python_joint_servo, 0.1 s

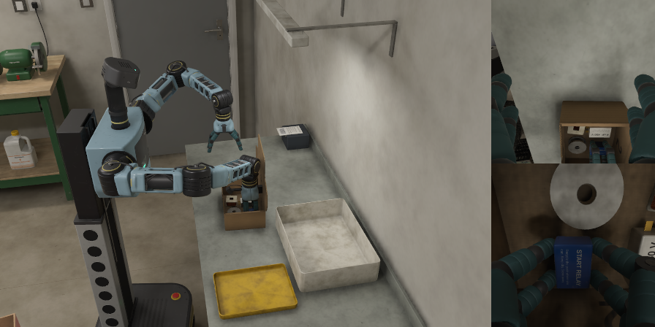R joints 94 13 -111 75 -81 71 145, 514 -34 22, 0 0 -100, -10 100 0, 28, tips 18 -22 130, 19 22 131, -19 22 131, -19 -22 130. L joints 125 60 -118 119 -73 85 59, 412 231 170, 0 0 -100, 100 9 0, 112, tips 19 66 131, 19 -66 131, -19 -66 131, -19 67 131. Torso joints 701. Base. Camera 522 -1576 1222, -1 85 -53, 100 0 -2
right.servo_j([1.637, 0.227, -1.941, 1.314, -1.414, 1.244, 2.524])
right.gripper.move(0.028)
right.move_thumb(0.018, -0.022, 0.130)
right.move_index(0.019, 0.022, 0.131)
right.move_middle(-0.019, 0.022, 0.131)
right.move_ring(-0.019, -0.022, 0.130)
left.servo_j([2.190, 1.042, -2.061, 2.074, -1.283, 1.478, 1.034])
left.gripper.move(0.112)
left.move_thumb(0.019, 0.066, 0.131)
left.move_index(0.019, -0.066, 0.131)
left.move_middle(-0.019, -0.066, 0.131)
left.move_ring(-0.019, 0.067, 0.131)
torso.move(0.701)
base.move(0.000, 0.000, 0.000)

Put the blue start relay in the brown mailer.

right.servo_j([1.638, 0.226, -1.940, 1.314, -1.413, 1.245, 2.524])
right.gripper.move(0.013)
right.move_thumb(0.019, -0.014, 0.128)
right.move_index(0.019, 0.011, 0.127)
right.move_middle(-0.019, 0.011, 0.127)
right.move_ring(-0.019, -0.011, 0.126)
left.gripper.move(0.102)
left.move_thumb(0.019, 0.057, 0.131)
left.move_index(0.019, -0.057, 0.131)
left.move_middle(-0.019, -0.057, 0.131)
left.move_ring(-0.019, 0.057, 0.131)
